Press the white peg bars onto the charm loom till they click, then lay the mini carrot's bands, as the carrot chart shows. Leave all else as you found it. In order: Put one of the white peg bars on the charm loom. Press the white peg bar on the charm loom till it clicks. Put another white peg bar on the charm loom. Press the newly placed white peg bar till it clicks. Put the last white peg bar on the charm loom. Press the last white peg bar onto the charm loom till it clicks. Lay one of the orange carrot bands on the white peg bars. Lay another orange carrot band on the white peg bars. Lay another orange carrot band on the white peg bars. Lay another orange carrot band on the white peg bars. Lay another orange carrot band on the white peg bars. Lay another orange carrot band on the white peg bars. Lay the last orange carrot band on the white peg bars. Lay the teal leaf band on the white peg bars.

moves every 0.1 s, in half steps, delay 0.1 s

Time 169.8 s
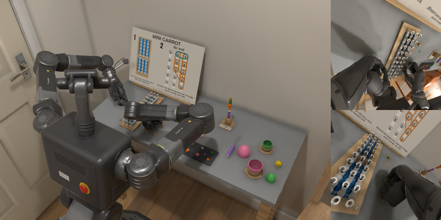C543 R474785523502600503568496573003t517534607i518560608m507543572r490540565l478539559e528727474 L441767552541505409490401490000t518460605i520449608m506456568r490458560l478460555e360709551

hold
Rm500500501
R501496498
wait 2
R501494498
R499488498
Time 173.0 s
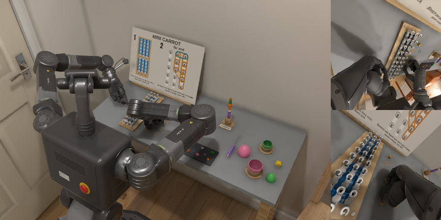C543 R475786524499600499568501573004t517533607i518561608m507543574r490540566l478539559e529727472 L441767552541505409490401490000t518460605i520449608m506456568r490458560l478460555e359709551

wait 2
R501498498498500501500
R501500498495500503500
R502502499496500505500
R502502499497500503500
R502502501
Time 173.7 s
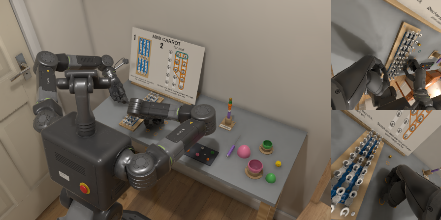C543 R475786524497600497568504573004t517533607i518560608m507543574r490540566l478539559e530728472 L441767552541505409490401490000t518460605i520449608m506456568r490458560l478460555e359709551

R504502501
R504500501
R506500502i499502501
R506500502i499503501
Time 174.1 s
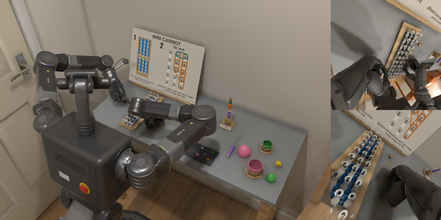C543 R475787525497600496568505573003t517533607i519559607m507543574r490540566l478539559e530728472 L441767552541505409490401490000t518460605i520449608m506456568r490458560l478460555e359709551

R506500502 Li500501499
Ri499503502
Ri499503502
hold
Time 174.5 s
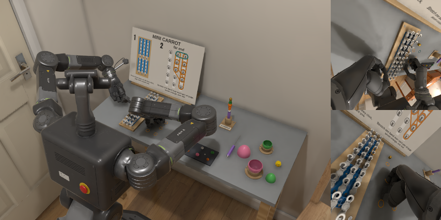C543 R476786526497600496568505573004t517533607i518560607m507543574r490540566l478539559e530728472 L441767552541505409490401490000t518460605i519448607m506456568r490458560l478460555e359709551

Ri499503502
hold
Ri499504502
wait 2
R502498499502500499500t500505500i500496501
R501494498503500497500
R501490496505500495500i500495500
R499488496505500495500i501494500
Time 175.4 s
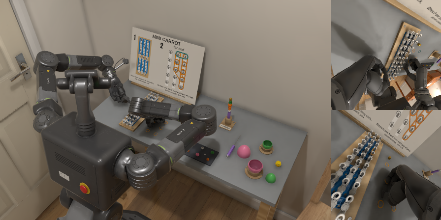C543 R476786526498600497568503573000t517536607i518559609m507543574r490540566l478539559e530728472 L441767552541505409490401490000t518460605i519448607m506456568r490458560l478460555e360709551

R499484496i501494499
R499482498t500501500i501495499
R501480498t500502500i501495499e498484501
R501480498t500504500i500495499
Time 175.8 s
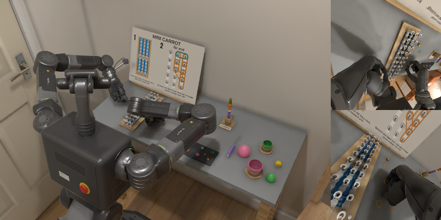C543 R476783526500600500568500573000t517538607i519552608m507543574r490540566l478539559e530726472 L441767552541505409490401490000t518460605i519448607m506456568r490458560l478460555e359709551

R501478498t500504500i500496499
R501480498t500505499
R501486498t500506499
Rt500501499i500499499
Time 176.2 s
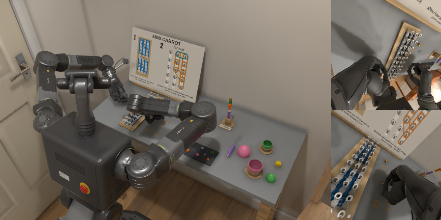C543 R476780526500600500568500573000t518540607i519551609m507543574r490540566l478539559e530723472 L441767552541505409490401490000t518460605i519448607m506456568r490458560l478460555e359709551

Rt500503497i501496497m500500499r500500499l501500499
Rt500504497i501495496m500500497r500500497l501500497
hold
Rm500500497r500500497
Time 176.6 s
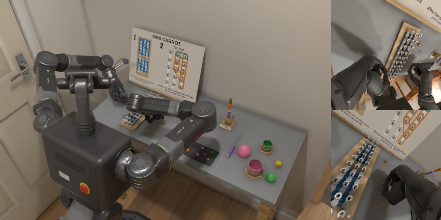C543 R476779526500600500568500573000t517541607i519550608m507543572r490540564l479539558e530723472 L441767552541505409490401490000t518460605i519448607m506456568r490458560l478460555e359709551

Rm500500497r500500497l500501498
Rm500500497
Rm500500497r500501498l500501498
Rr500501498l500501498
Rm500501498
Rr500501498
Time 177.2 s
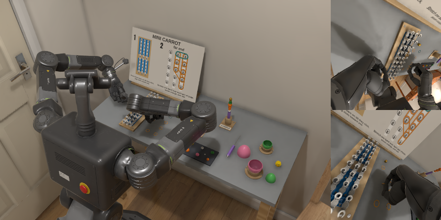C543 R476779526500600500568500573000t517541607i519550608m507543567r490541560l479540554e530723472 L441767552541505409490401490000t518460605i519448607m506456568r490458560l478460555e359709551

hold
R501490504
R502478517
R502464536
R501458556 Li501502499
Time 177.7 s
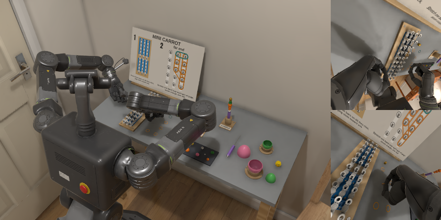C543 R476777528500600500568500573000t517541607i519550608m507544566r490542559l479541553e529722472 L441767552541505409490401490000t518460605i519448607m506456568r490458560l478460555e359709551

R502464575
R502480590e463486529
R504492597 Li500502499
R503496592502500499500
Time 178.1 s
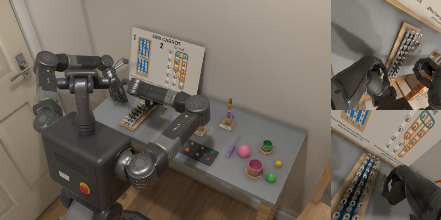C543 R477772544500600499568501573000t517541607i519550608m507544566r490542559l479541553e524719477 L441767552541505409490401490000t518460605i520449607m506456568r490458560l478460555e359709551

R501502577
R501504563
R503506540
R502502517
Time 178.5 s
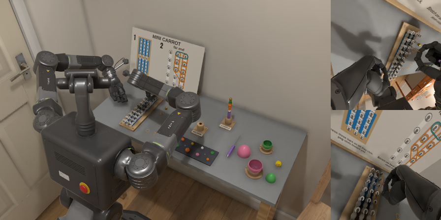C543 R477772559500600499568500573000t517541607i519550608m507544566r490542559l479541553e515720483 L441767552541505409490401490000t518460605i520449607m506456568r490458560l478460555e359709551

hold
hold
hold
hold
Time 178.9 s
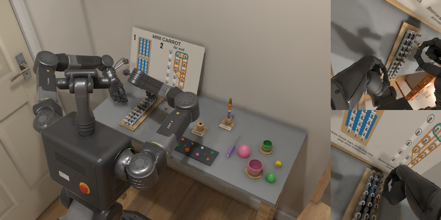C543 R477773561500600500568500573000t517541607i519550608m507544566r490542559l479541553e514721483 L441767552541505409490401490000t518460605i520449607m506456568r490458560l478460555e359709551

R500504500t501504498i501496498
R498508499t501503498m500500501r500500501l500500501 Li500501499
R498512499
R499510498m500499502r500500502
R499508496i500497498l501499501
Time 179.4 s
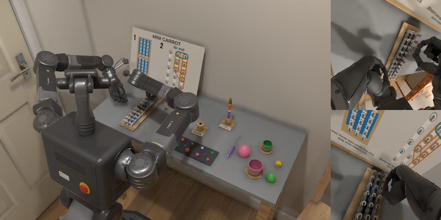C543 R477774561500600500568500573000t518540607i520550608m507544567r490542559l478541554e514722484 L441767552541505409490401490000t518460605i520448607m506456568r490458560l478460555e359709551

R500504494t500503499
R498502491m500500501r500500501l500499501
R496500491l500500501
R494498490
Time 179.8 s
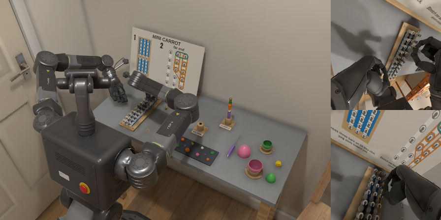C543 R476776560500600500568500573000t518540607i519550608m507543568r490541561l479540555e514723484 L441767552541505409490401490000t518460605i520448607m506456568r490458560l478460555e359709551

R496496491
R496496491m499500501
R498498493r500499501
R497498495
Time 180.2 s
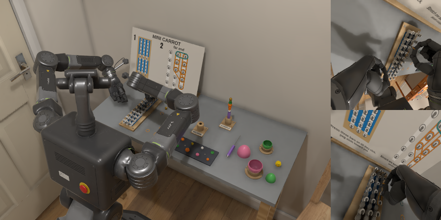C543 R475776559500600500568500573000t518540607i519550608m507543569r490541561l479540556e514723484 L441767552541505409490401490000t518460605i520448607m506456568r490458560l478460555e359709551

hold
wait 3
R502498499
hold
R502500499
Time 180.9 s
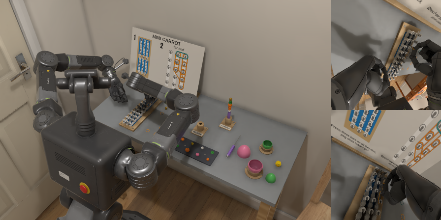C543 R475776559500600500568500573000t518540607i519550608m506543570r491541562l479540556e514723484 L441767552541505409490401490000t518460605i520448607m506456568r490458560l478460555e359709551

R502500499
R501500498
R499498496
hold
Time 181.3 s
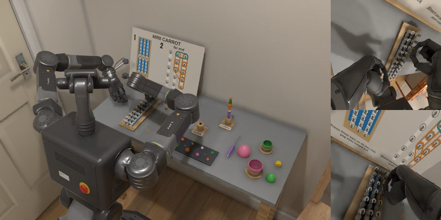C543 R475776559500600500568500573000t518540607i519550608m506543570r491541562l479540556e514723484 L441767552541505409490401490000t518460605i520448607m506456568r490458560l478460555e359709551

R497498495
R499498496
hold
hold
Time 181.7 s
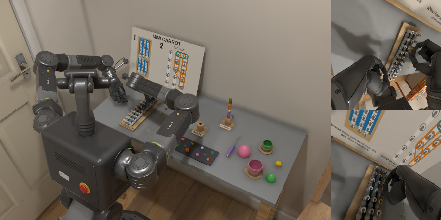C543 R475776559500600500568500573000t518540607i519550608m506543570r491541562l479540556e514723484 L441767552541505409490401490000t518460605i520448607m506456568r490458560l478460555e359709551

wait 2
R499496496
hold
R498496493
hold
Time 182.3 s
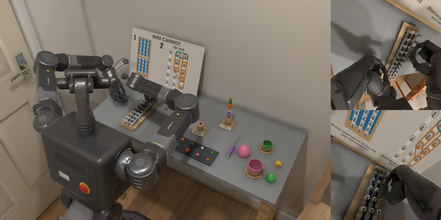C543 R475776558500600500568500573000t518540607i519550608m506543570r491541562l479540556e514723484 L441767552541505409490401490000t518460605i520448607m506456568r490458560l478460555e359709551

R498498493
R498498493
R498496491e500492500
R498496493
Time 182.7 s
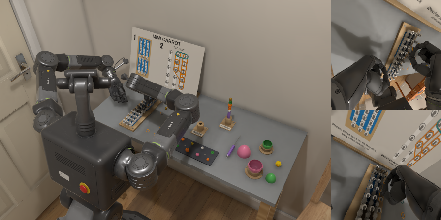C543 R474776557500600500568500573000t518540607i519550608m506543570r491541562l479540556e514723483 L441767552541505409490401490000t518460605i520448607m506456568r490458560l478460555e359709551

R498496493
R496496493
R496496493
R496496493
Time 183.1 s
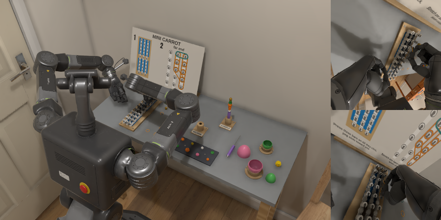C543 R473776556500600500568500573000t518540607i519551608m506543570r491541562l479540556e515722483 L441767552541505409490401490000t518460605i520448607m506456568r490458560l478460555e359709551

Li500502500
hold
Li500502499
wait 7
R499498496
R498498493t500502499l500500501
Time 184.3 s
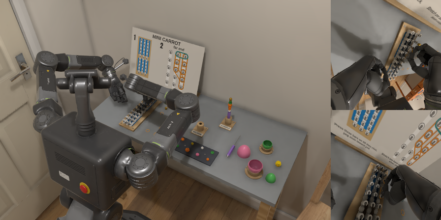C543 R473776556500600500568500573000t518540607i519551608m506543570r491541562l479540556e514722483 L441767552541505409490401490000t518460605i519449607m506456568r490458560l478460555e359709551

R498498493m500500501
R498496493
R498496493
R498496493r500500501
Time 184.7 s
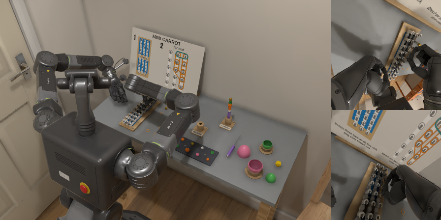C543 R473776555500600500568500573000t517540607i519551608m506543570r491540562l478540557e515722483 L441767552541505409490401490000t518460605i519449607m506456568r490458560l478460555e359709551

R498498493m500500501
R499498496
hold
hold
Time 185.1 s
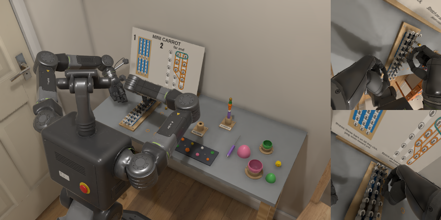C543 R472776555500600500568500573000t517540607i519551608m506543571r491540563l478540557e515722483 L441767552541505409490401490000t518460605i519449607m506456568r490458560l478460555e359709551

hold
hold
hold
hold
Li501501499
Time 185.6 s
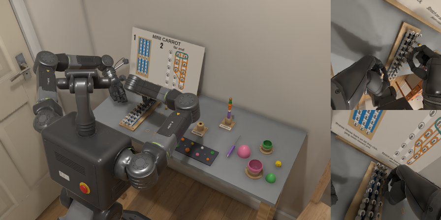C543 R472776555500600500568500573000t517540607i519551608m506543571r491540563l478540557e515722483 L441767552541505409490401490000t518460605i519449607m506456568r490458560l478460555e359709551

hold
hold
hold
hold
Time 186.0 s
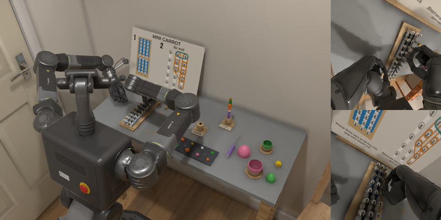C543 R472776555500600500568500573000t517540607i519551608m506543571r491540563l478540557e515722483 L441767552541505409490401490000t518460605i520448607m506456568r490458560l478460555e359709551

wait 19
Li500502500
hold
Lt500498500i500502499
hold
hold
hold
Li500502499
hold
hold
R499496496
R498496493i500497499l501499501
hold
R498496493m500501501
R498496493 Lt500499499
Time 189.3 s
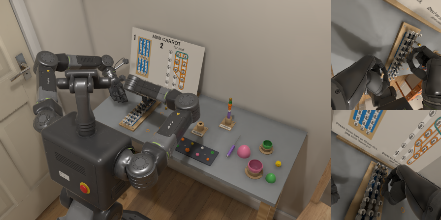C543 R472776554500600500568500573000t517540607i519551609m506543571r491540563l479539558e515722483 L441767552541505409490401490000t517460606i520448608m506456568r490458560l478460555e359709551

R498496493i501497498
R498496493r499500501
hold
hold
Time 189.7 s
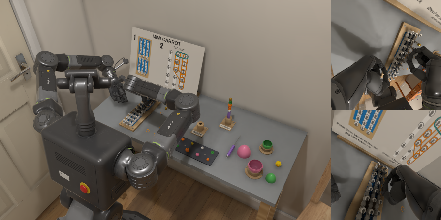C543 R472776554500600500568500573000t517540607i519552609m506544572r490540564l479539558e515722483 L441767552541505409490401490000t517460606i520449608m506456568r490458560l478460555e359709551

hold
hold
hold
hold
hold
hold
hold
R499498496
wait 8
R499496496500492500500i500495497
R499496496500482500500t501505497i501494496m500500498r500501498l500501498
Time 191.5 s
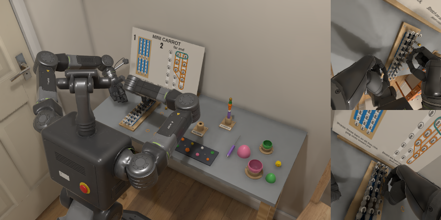C543 R471776554500600500568500573000t517541607i520552609m506544572r490540564l479539558e515722483 L441767552541505409490401490000t517460606i520449608m506456568r490458560l478460555e359709551

R499496496500472500500i501493496m500500497r500500497
R499496498502464501500m500500497l500500497
R499496498502460501500m500500497r500500497l500500498
R499496496500460500500m500500497l500501498e529498479
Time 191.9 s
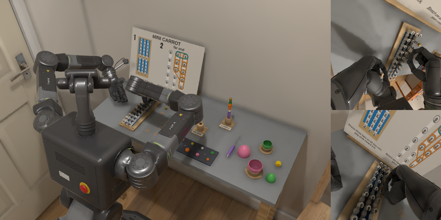C543 R471776554500600500555500584000t518541607i519551608m506544569r490540562l479540556e518722481 L441767552541505409490401490000t517460606i520449608m506456568r490458560l478460555e359709551

R499496496500460500500m500500497r500501497l501501498
R499496496500458500500m500500497l501501498
R497498495499458502500r500501498l500501498
R497498497501458502500
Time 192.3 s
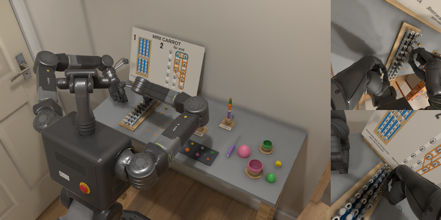C543 R471776554501600500530500595000t518541607i519551608m506544566r490541559l479541553e524722477 L441767552541505409490401490000t517460606i520449608m506456568r490458560l478460555e359709551

R497496497502458501500r500501499e521502483
R497496497502458501500
R497496495500460500500
R497496495499460502500
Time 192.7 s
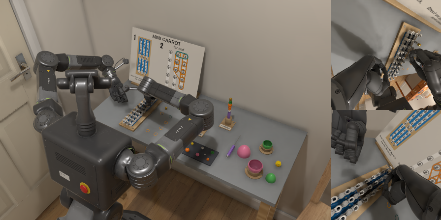C543 R471776554501600500503500600000t518541607i519551608m507544565r490542557l478542552e528723474 L441767552541505409490401490000t517460606i520449608m506456568r490458560l478460555e359709551

R495496495501458502500
R495496495501458502500
R493498494502458501500
R495496495502458501500e506506493
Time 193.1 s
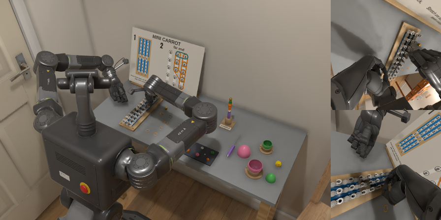C543 R471776554500600500475500597000t518541607i519551608m507544565r490542557l478542552e530725471 L441767552541505409490401490000t517460606i520449608m506456568r490458560l478460555e359709551

R493496494501458502500
R493496494501460502500
R493498494501460502500
R494496492502460501500
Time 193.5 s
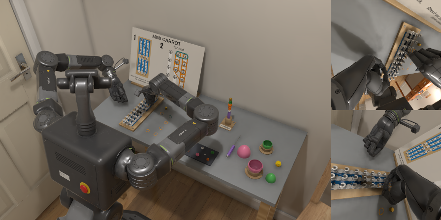C543 R470776553500600500450499586000t518541607i519551608m507544565r490542557l478542552e531727471 L441767552541505409490401490000t517460606i520449608m506456568r490458560l478460555e359709551

R492496492502466501500
R492496492502472501500
R493496494501484502500
hold
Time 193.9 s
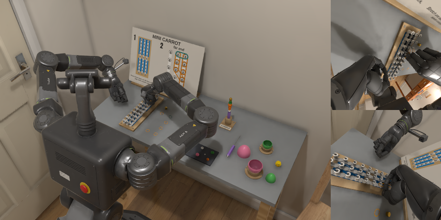C543 R470776553499600501432498573000t518541607i519551608m507544565r490542557l478542552e531730471 L441767553541505409490401490000t517460606i520449608m506456568r490458560l478460555e359709551

hold
hold
hold
R495496495500498500500
R493496494500492500500t501507496i502492495m500501500
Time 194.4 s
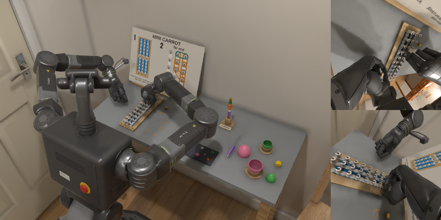C543 R470776553499600502430498571000t518541607i519551608m507544565r490542557l478542552e531731471 L441767552541505409490401490000t517460606i520449608m506456568r490458560l478460555e359709551

R494496492501484502500t501508495m500501499r500501499 Lt500498499
R492498492501478502500l500500499
R492498492501478502500m500500499
R491498493502482501500m500500499
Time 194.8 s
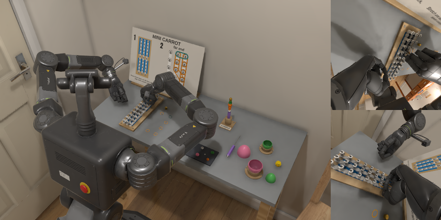C543 R469776553498600502424497565000t517541607i519551608m507545564r490543557l478542552e530732471 L441767553541505409490401490000t517460606i520449608m506456568r490458560l478460555e359709551

R491498493500488500500
R493500494499492502500
R494500492499496502500r500500499
R494502492
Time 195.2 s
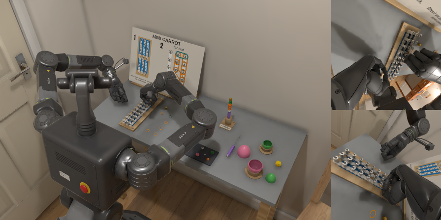C543 R469776553497600502419497558000t517541607i519551608m507545563r490543556l478542551e529734472 L441767552541505409490401490000t517460606i520449608m506456568r490458560l478460555e359709551

R494502492e498496501
hold
hold
hold
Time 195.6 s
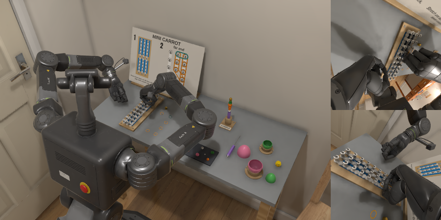C543 R469777553497600502418496558000t517541607i519551608m507545563r490543556l478541551e529733472 L441767552541505409490401490000t517460606i520449608m506456568r490458560l478460555e359708551

hold
hold
R495498495500498500500
R495500495500496500500
R496500493500494500500
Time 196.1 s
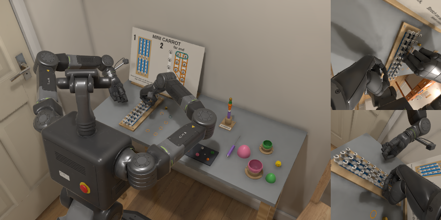C543 R469777553497600502418496557000t517541607i519551608m507545563r490543556l478541551e529733472 L441767552541505409490401490000t517460606i520449608m506456568r490458560l478460555e359708551

R494502492500494500500
hold
hold
R496498493500498500500
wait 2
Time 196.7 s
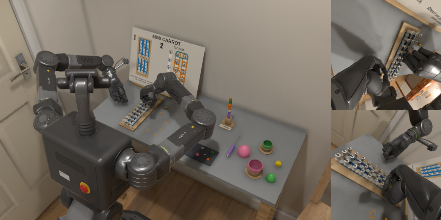C543 R469778553497600502416496555000t517541607i519551608m507545563r490543556l478541551e528734473 L441767552541505409490401490000t517460606i520449608m506456568r490458560l478460555e359708551

hold
R498498491
hold
R501498490
R501498488
R503498488
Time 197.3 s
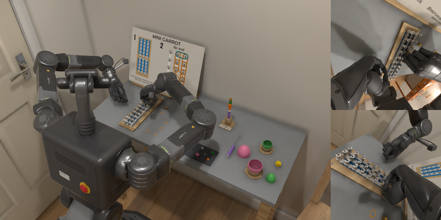C543 R469778553497600502416496555000t517541607i519551608m507545563r490543556l478541551e529734472 L441767553541505409490401490000t517460606i520449608m506456568r490458560l478460555e359708551

R503498488
R504498487
R504498487
R504500487
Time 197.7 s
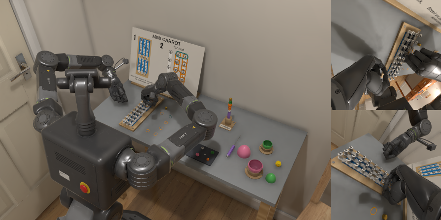C543 R470777552497600502416496555000t517541607i519551608m507545563r490543556l478541551e530734471 L441767553541505409490401490000t517460606i520449608m506456568r490458560l478460555e359708551

R504500487
R506500487
R506498487
hold
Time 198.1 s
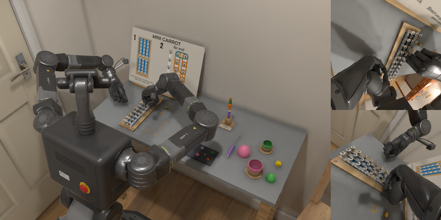C543 R471777551497600502416496555000t517541607i519551608m507545563r490543556l478541551e531734470 L441767552541505409490401490000t517460606i520449608m506456568r490458560l478460555e359708551

hold
hold
hold
R500498494
